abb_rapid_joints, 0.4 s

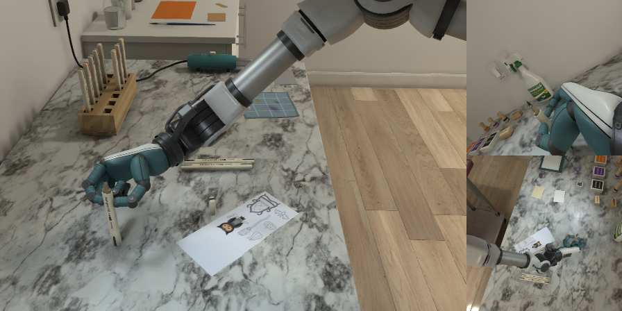R joints 32 74 33 71 -99 -38 116, 1075 -88 89, 14 94 -33, 99 -14 0, 4, tips 17 33 106, 18 60 107, 6 44 67, -10 41 60. Camera 858 467 575, 3 -83 -56, -100 -3 0
MoveAbsJ [32.1,73.7,33.0,71.2,-98.7,-38.2,116.1], vmax, fine, tool0;
g_MoveTo 4.2;
Set_thumb [17.5,32.8,106.4];
Set_index [18.1,60.2,107.5];
Set_middle [6.4,43.8,67.1];
Set_ring [-9.8,41.4,60.0];

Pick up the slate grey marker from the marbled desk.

MoveAbsJ [32.0,74.0,33.0,71.1,-98.6,-38.2,115.9], vmax, fine, tool0;
g_MoveTo 5.8;
Set_thumb [17.6,30.7,106.4];
Set_index [18.1,62.2,107.4];
Set_middle [6.4,43.8,67.0];
Set_ring [-9.8,41.8,59.8];
